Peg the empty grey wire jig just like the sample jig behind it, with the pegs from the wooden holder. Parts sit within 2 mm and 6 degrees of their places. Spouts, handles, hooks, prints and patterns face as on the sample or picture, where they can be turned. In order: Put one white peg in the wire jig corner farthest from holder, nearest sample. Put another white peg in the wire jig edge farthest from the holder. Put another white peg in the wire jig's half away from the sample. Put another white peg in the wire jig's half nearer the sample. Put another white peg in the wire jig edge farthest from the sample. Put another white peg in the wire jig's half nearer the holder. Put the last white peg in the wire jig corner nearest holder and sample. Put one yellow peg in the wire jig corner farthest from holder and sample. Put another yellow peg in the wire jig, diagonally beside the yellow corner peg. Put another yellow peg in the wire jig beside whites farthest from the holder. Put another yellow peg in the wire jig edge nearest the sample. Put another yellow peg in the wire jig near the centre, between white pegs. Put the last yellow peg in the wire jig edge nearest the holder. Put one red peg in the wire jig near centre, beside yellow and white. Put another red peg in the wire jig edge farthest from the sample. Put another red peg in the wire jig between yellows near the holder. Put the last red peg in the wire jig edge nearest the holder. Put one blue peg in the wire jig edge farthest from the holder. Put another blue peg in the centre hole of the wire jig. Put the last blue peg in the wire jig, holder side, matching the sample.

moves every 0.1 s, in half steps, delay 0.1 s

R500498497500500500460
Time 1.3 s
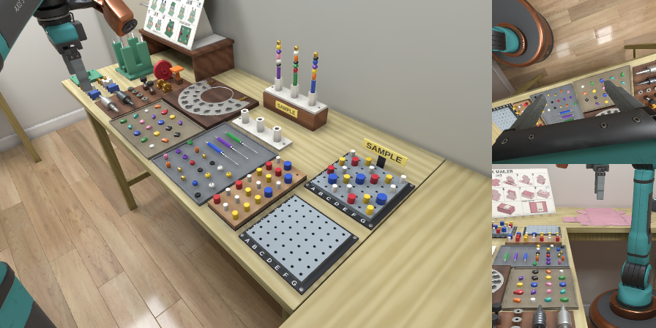C540 R397580421500600500439500579110

R506502495500500500460
R517508491500500500460
R537518481500498500460
R559530472500498500460
R579544463500498500478
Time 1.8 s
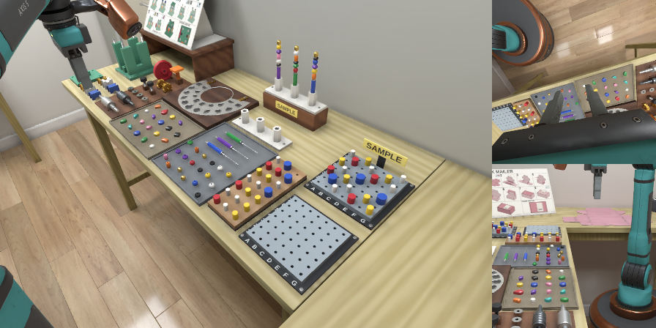C540 R401582419500600500439500579032

R593552459500498500500
R602556456
R606558454501496498500
R606558455
R606558455501496498500
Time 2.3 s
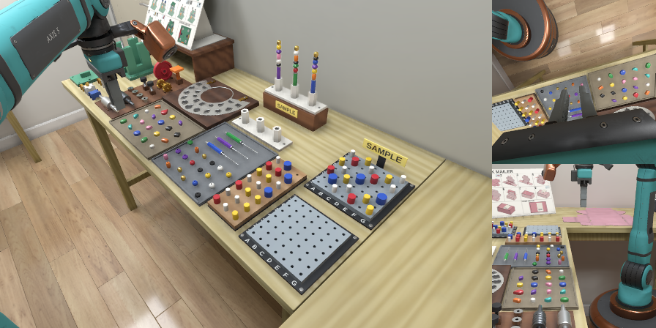C540 R421593411499600499437500578021

R607558456
R607560456501496498500
R607560454
R607558454
R607558455500498497500
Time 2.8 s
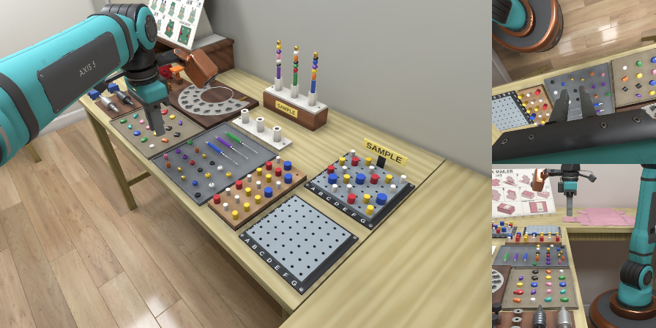C540 R444606402499600500435499576021

R607558455500496497500
R604558455
R605560456
R601556458501498499500
R597554460
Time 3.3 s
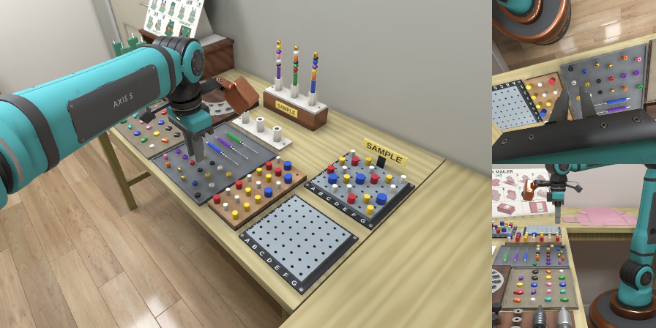C540 R466619393500600500434500575021

R580542467500496500500
R560532475
R536518484
R517508491500500497500
hold
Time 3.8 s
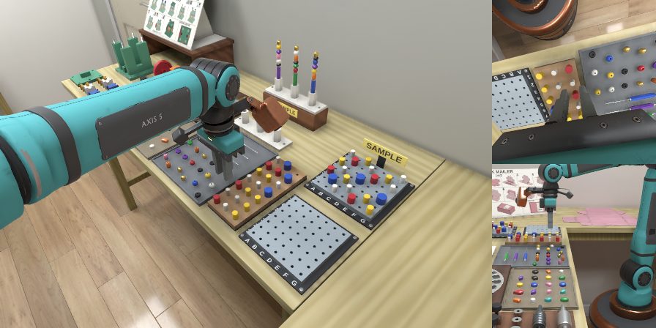C540 R480628388499600500432499574021

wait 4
R499496499
hold
hold
hold
R500512497
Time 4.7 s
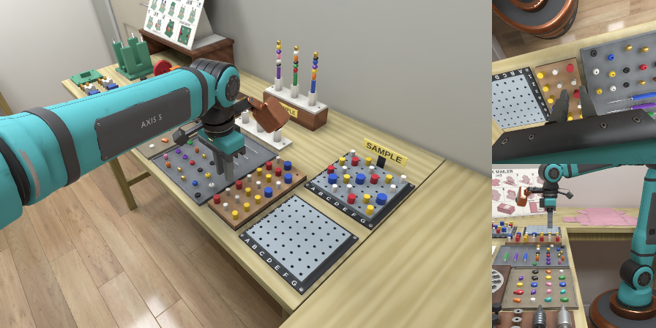C540 R480627388500600500433500574021

R500526497
R500540497
R499542499
R499542499
R499538499
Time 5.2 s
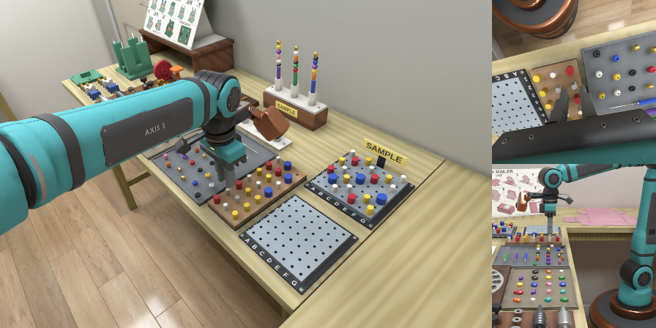C540 R480634387500600500433500574021

R500534497
R500530497
R500522497
R499514499
R499506499
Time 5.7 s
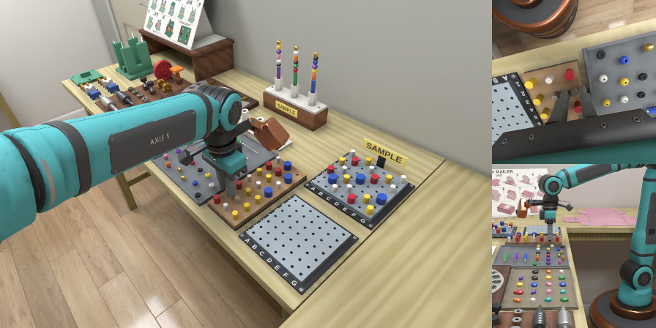C540 R480640387500600500433500574021

hold
hold
hold
R500498500500500500479
hold
hold
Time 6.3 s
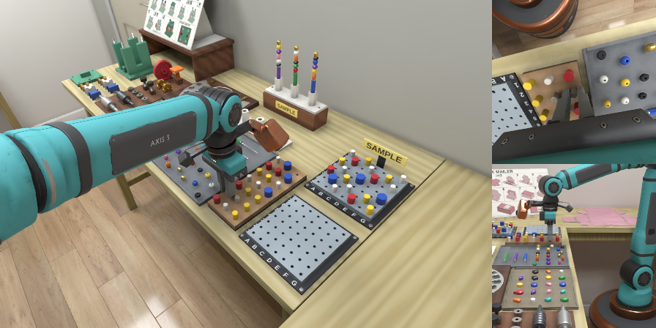C540 R480641387500600500433500574011

hold
R499496499
R500488497
R500478497
R500466497
R505458494
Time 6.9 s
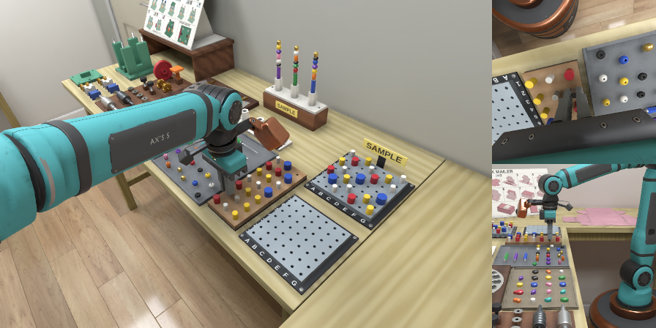C540 R481640387500600500433500574010

R518454489
R539456478
R565466467
R588478453
R606488445
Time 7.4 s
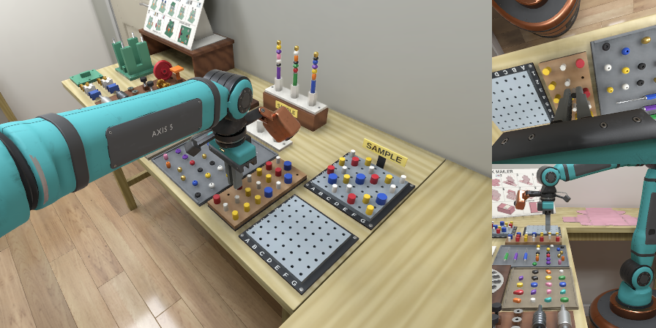C540 R488631384500600500433499574010

R616496441
R620498439
R622498438
R623498436
R622498435
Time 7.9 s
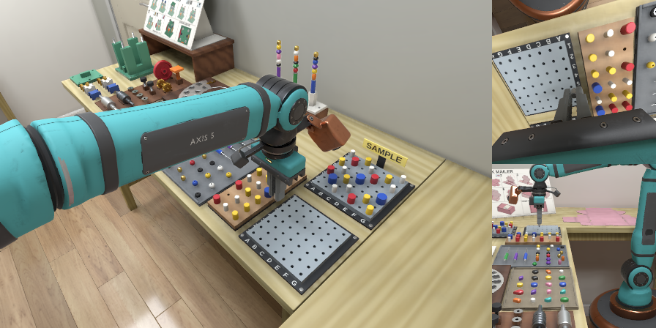C540 R512631372499600501433499574010

R622500438
R617498439
R611500444
R593504452
R569514463
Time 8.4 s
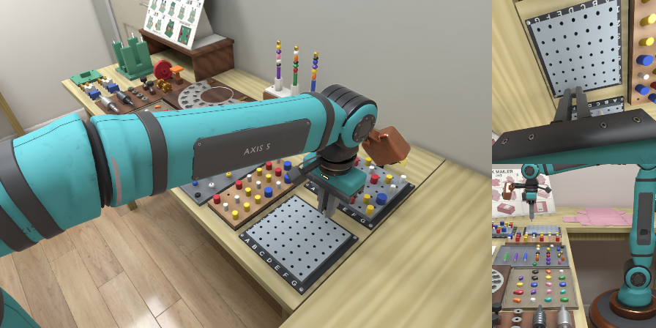C540 R537631359499600501433499574010

R543522477
R521530489
R507530495
R499524499
R499514499
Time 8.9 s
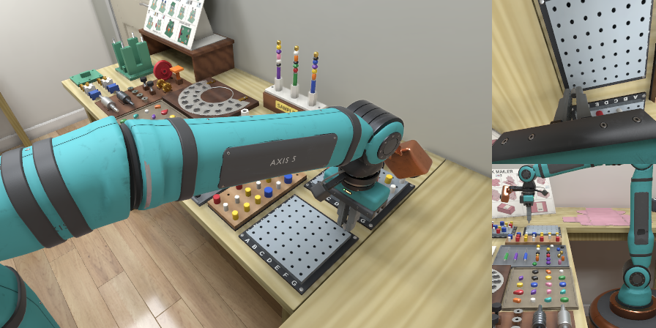C540 R545636356500600500433500574010

hold
hold
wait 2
R497500500
R497502500
R497506500
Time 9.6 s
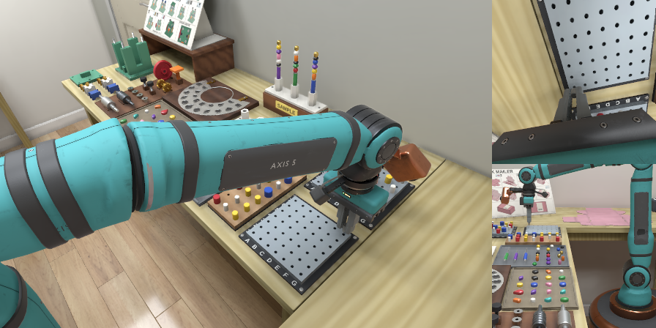C540 R545638356500600500433500574010

R499508499
R499510499
R499512499
R499512499
R499512499
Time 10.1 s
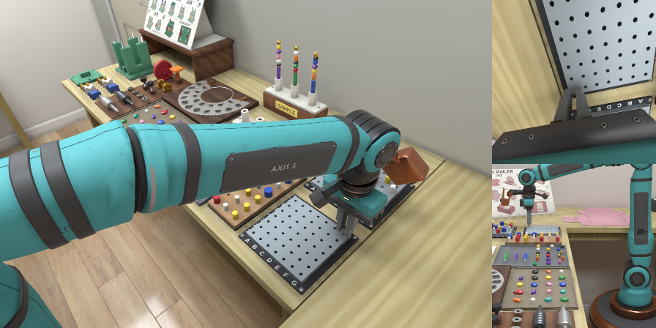C540 R545640356500600500433500574010

R499508499
hold
hold
R499498499
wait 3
R499498499500500500511
hold
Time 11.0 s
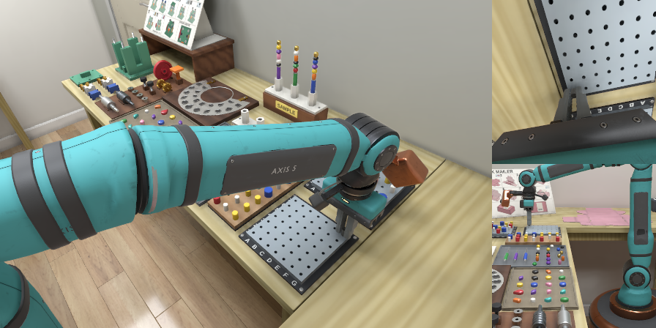C540 R545641356500600500433500574010

hold
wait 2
R499492501
R499486501
R497474500
R497464500
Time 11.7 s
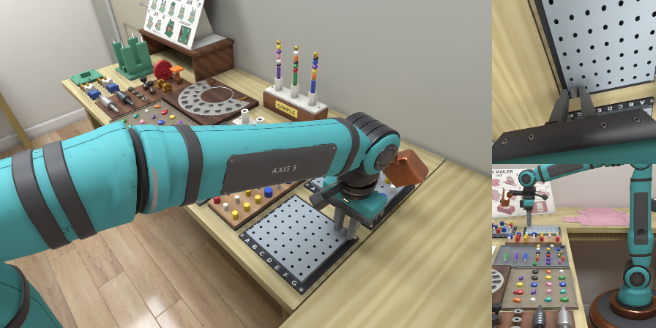C540 R545641356500600500433500574021

R493460507
R487462520
R474472547
R462478571
R451488593
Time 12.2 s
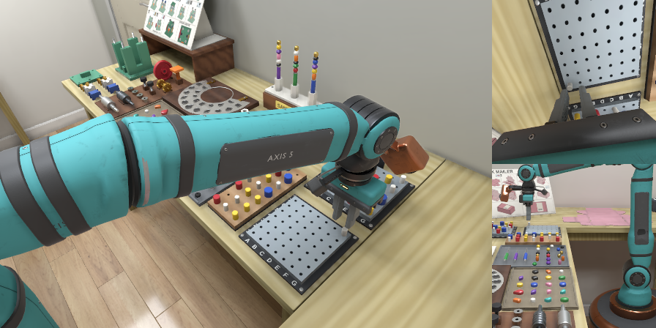C540 R543634359500600500433500574021

R444494606
R440496613
R439498615
R437498616
R439498617
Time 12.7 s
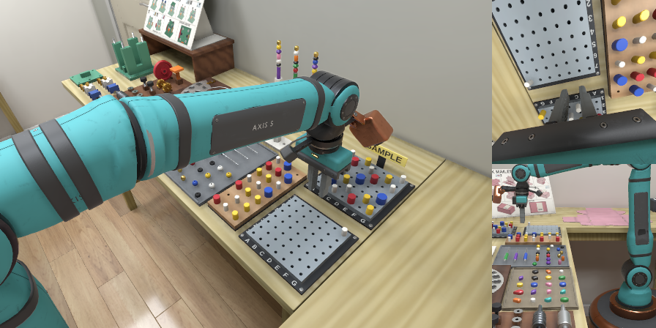C540 R532632380500600500433500574021

R439498617
R440498616
R441498609
R447498600
R457506580
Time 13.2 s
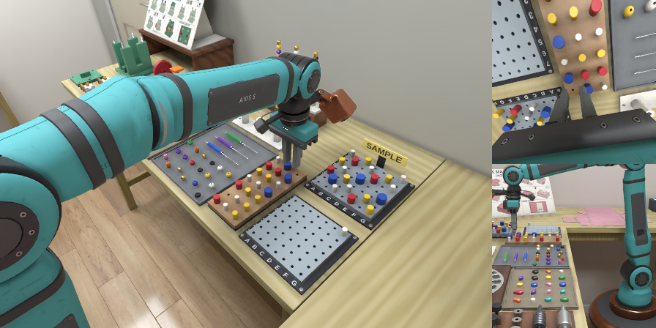C540 R519633405500600500433500574021

R469516558
R482526532
R491532516
R497532503
R500530497
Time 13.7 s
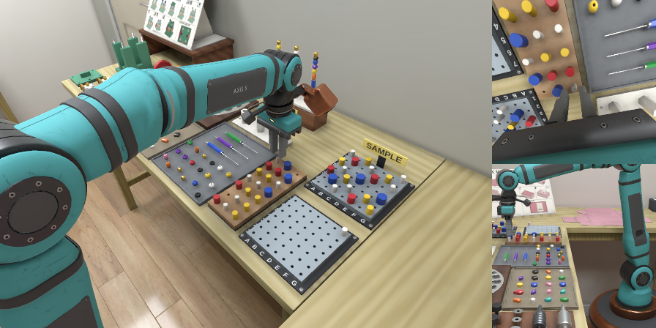C540 R513636417500600500433500574021

R500524497
R500516497
hold
R500502497
hold
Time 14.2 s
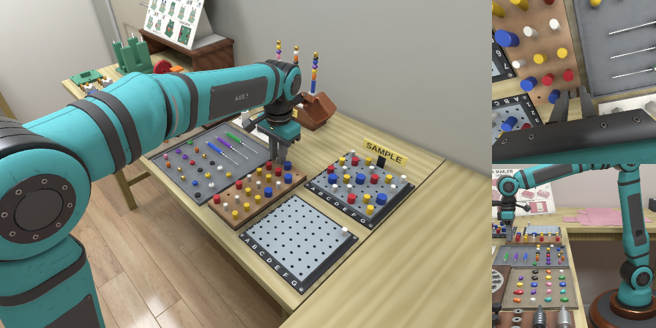C540 R513642417500600500433500574021

hold
hold
R500498497500500500479
hold
hold
hold
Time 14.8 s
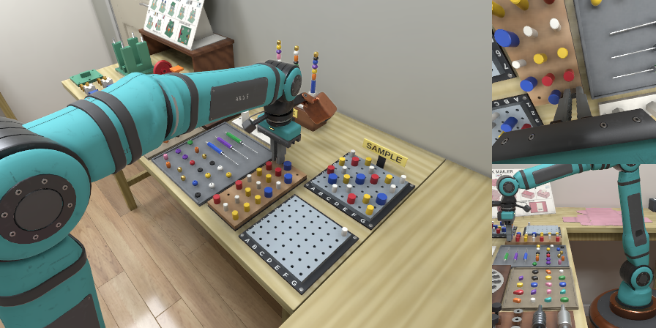C540 R513642417500600500433500574010

R499496499
R499492499
R499484499
R499474499
R500462497
R504456487
R509454473
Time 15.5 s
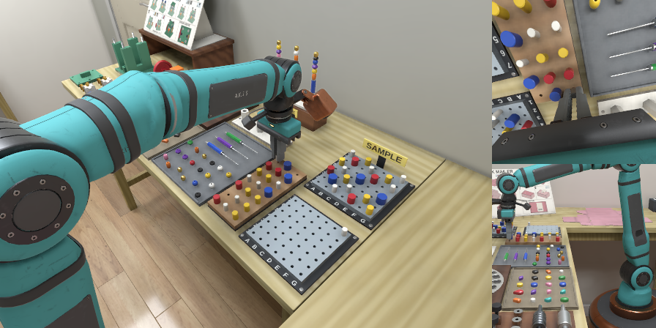C540 R513639417500600500433500574010

R516460444
R526468418
R535480394
R541490378
R542494371
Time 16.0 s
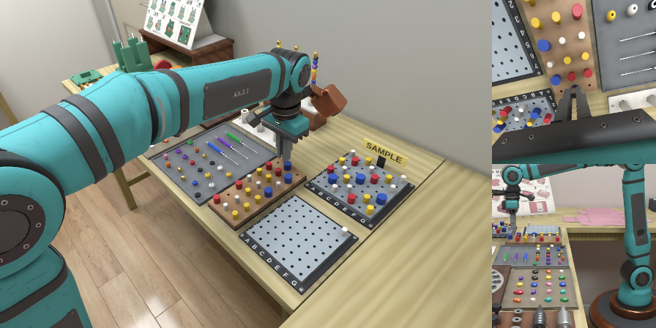C540 R517632406500600500433499574010

R542496368
R543498366
R543498366
R543498366
R543498366
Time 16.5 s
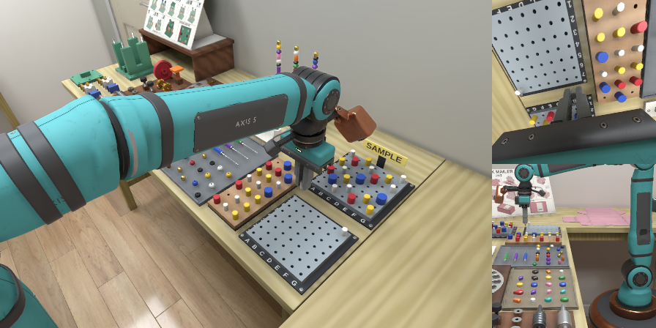C540 R526631379499600501433499574010

R542498373
R538498383
R531506406
R522514431
R512526460
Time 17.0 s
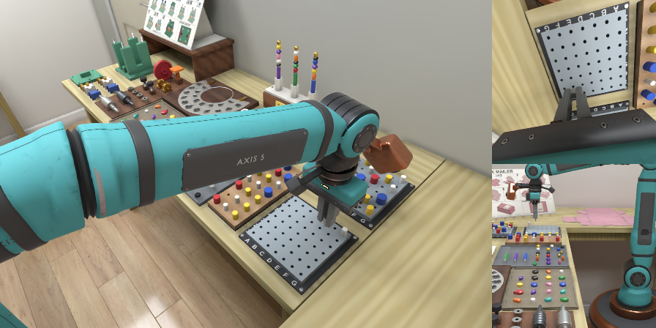C540 R534631355499600501433499574010

R505532480
R500530494
R499522499
hold
R499504499
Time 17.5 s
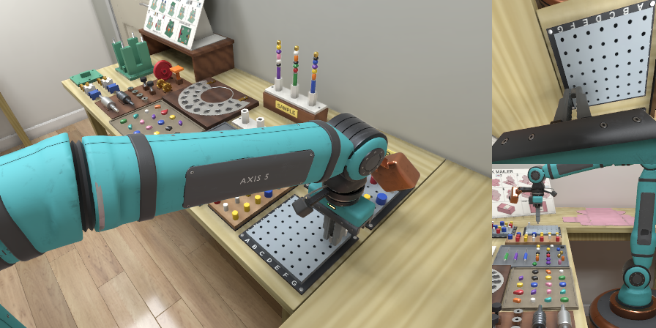C540 R536637348500600500433500574010

hold
hold
R497500500
R497502500
R497504500
R499506499
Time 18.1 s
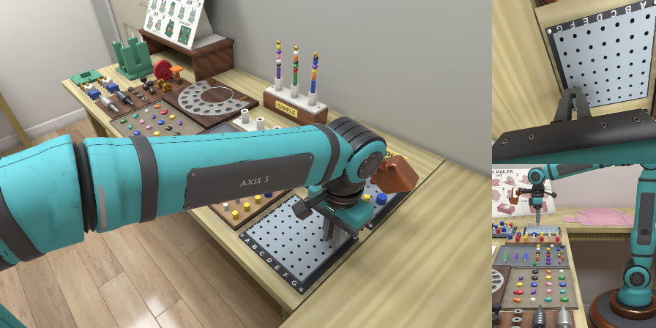C540 R536638348500600500433500574010

R499510499
R499512499
R500512500
R499512499
R499510499
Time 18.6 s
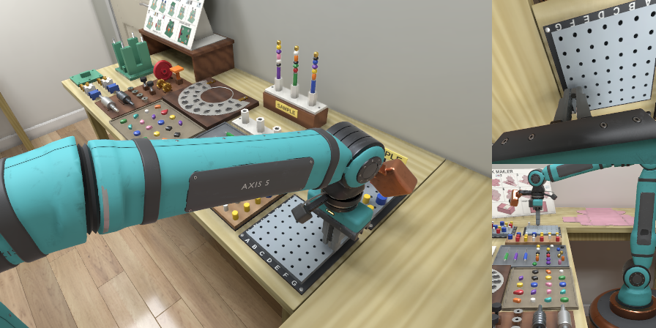C540 R536641348500600500433500574010

hold
R499502499
hold
hold
R499498499
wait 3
R499498499500500500511
hold
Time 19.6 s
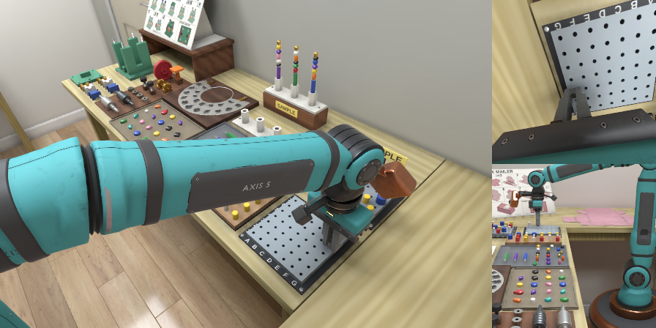C540 R536642348500600500433500574010

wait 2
R499496499
R497488500
R497480500
R497468500
R496462502
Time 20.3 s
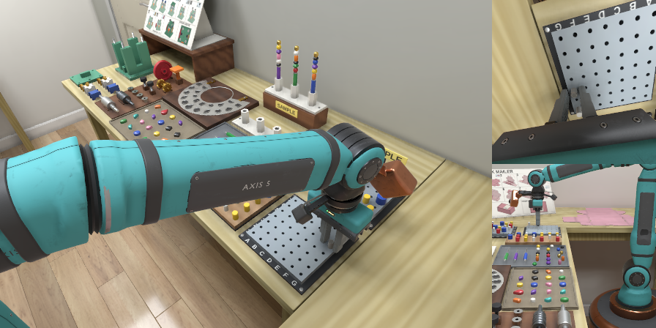C540 R536641348499600500433500574021

R488460508
R471464517
R448474534
R424480547
R404488561
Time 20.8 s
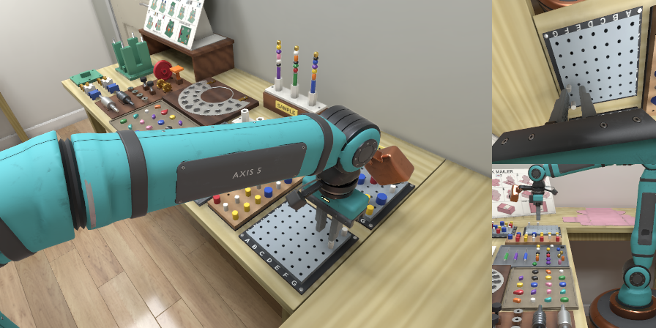C540 R533634351500600500433500574021

R391494569
R387498573
R386498574
R386498574
R387498573
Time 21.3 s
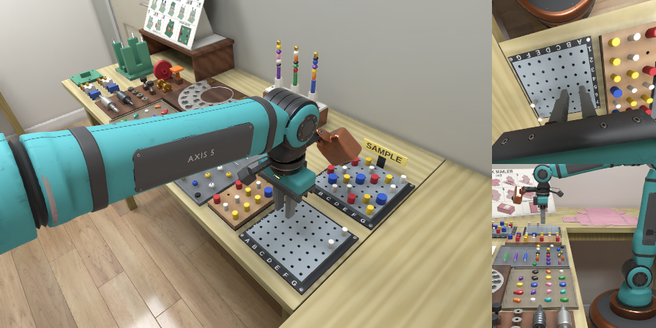C540 R511633365500600500433500574021

R394498568
R405500562
R426510549
R448520534
R471530517
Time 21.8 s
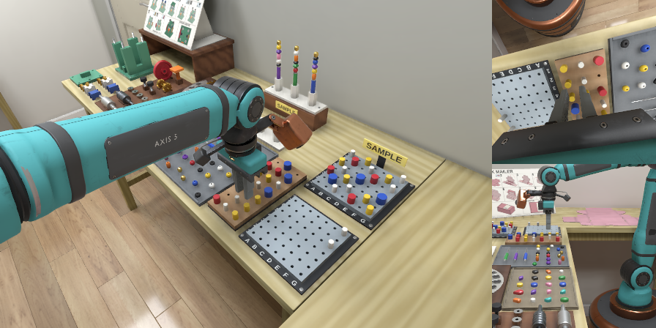C540 R490633379500600500433500574021

R486534506
R496532502
R499528499
R499522499
R499514499
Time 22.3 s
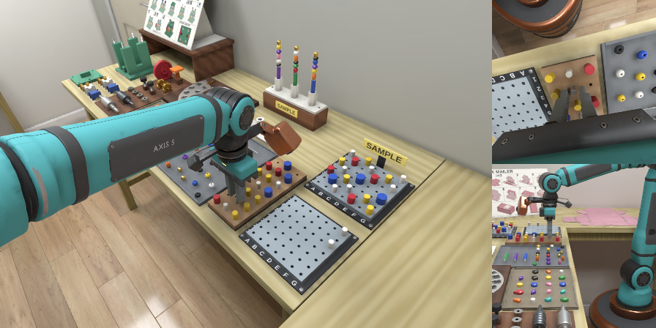C540 R486640381500600500433500574021

hold
hold
R500498497
hold
hold
R499498499500500500479
